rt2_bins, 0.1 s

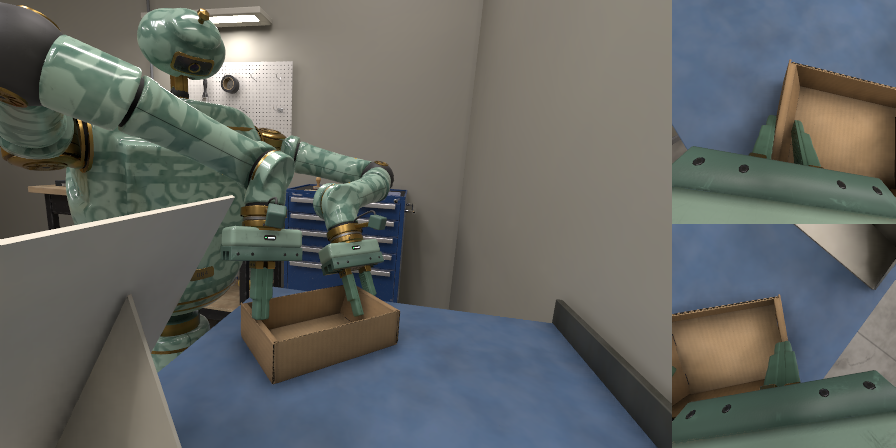R 472 -76 934, 20 -19 -96, -25 -96 14, 0. L 525 115 896, 52 -16 -84, -30 -95 0, 23. Base. Camera 860 -365 1160, -64 74 -19, 75 66 4

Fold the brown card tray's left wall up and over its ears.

0 128 128 128 128 128 128 254 129 130 129 129 128 129 224 128 128 128
